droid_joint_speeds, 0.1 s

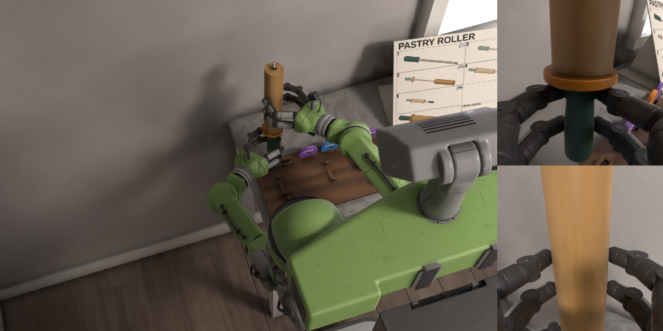R joints -20 -7 25 86 45 -31 70, 636 75 281, 80 58 -13, 56 -81 -15, 47, tips 18 -31 145, 18 32 147, -18 33 146, -18 -31 147. L joints 12 -10 49 31 111 -69 5, 614 87 132, 65 -74 -16, -74 -67 8, 22, tips 18 19 145, 18 -19 146, -18 -19 146, -18 19 146. Torso joints 824. Base. Camera -333 400 1710, 48 -12 -87, -30 -95 -3

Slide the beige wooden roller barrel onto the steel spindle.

[0.11, -0.43, 0.09, 0.43, 0.14, -0.15, -0.04, 0.54, 0.000, -0.016, 0.008, 0.000, 0.000, 0.000, 0.000, 0.000, 0.000, 0.000, -0.016, -0.001, 0.00, 0.02, -0.02, -0.02, 0.06, -0.04, 0.03, 0.94, 0.000, 0.000, 0.000, 0.000, 0.000, 0.000, 0.000, 0.000, 0.000, 0.000, 0.000, 0.000, 0.000, 0.000, 0.000, 0.00]
